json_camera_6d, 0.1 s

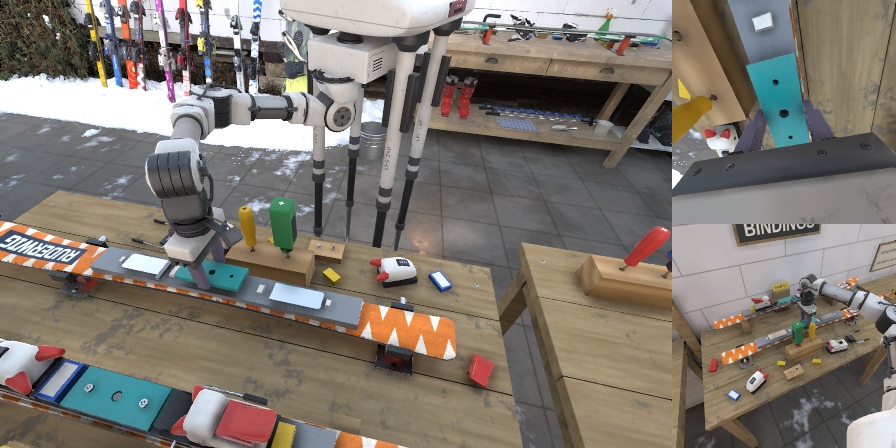R -245 92 609, -3 74 67, -22 65 -73, 51. Base. Camera 604, 3 -74 -67
{"arm": {"position": [-0.245, 0.092, 0.609], "rotation": [0.975, 0.172, -0.142, -0.221, 0.651, -0.726], "gripper": 0.051}, "base": [0.000, 0.000, 0.000]}

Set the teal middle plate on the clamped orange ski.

{"arm": {"position": [-0.245, 0.100, 0.614], "rotation": [0.975, 0.175, -0.140, -0.221, 0.657, -0.721], "gripper": 0.041}, "base": [0.000, 0.000, 0.000]}
